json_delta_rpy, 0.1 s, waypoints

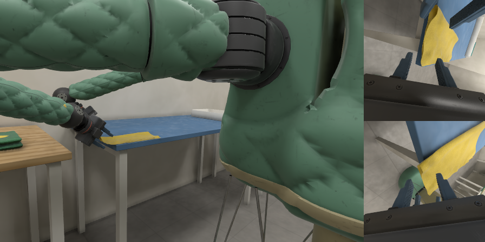R 768 206 834, -32 -56 -77, -1 -81 59, 49. L 683 209 822, 30 -75 -58, 0 -61 79, 49. Base. Camera -145 581 1040, 70 -70 -14, -70 -71 4

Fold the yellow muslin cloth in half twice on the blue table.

{"right": {"position": {"x": 1.5, "y": -3.0, "z": -4.5}, "rotation": {"roll": 0.2, "pitch": -0.8, "yaw": 0.0}, "grip": 0.51}, "left": {"position": {"x": 0.0, "y": -1.0, "z": -1.6}, "rotation": {"roll": 0.8, "pitch": -0.3, "yaw": 0.0}}, "base": {"forward": 0.7, "left": 0.0, "turn_left": 0.0}}
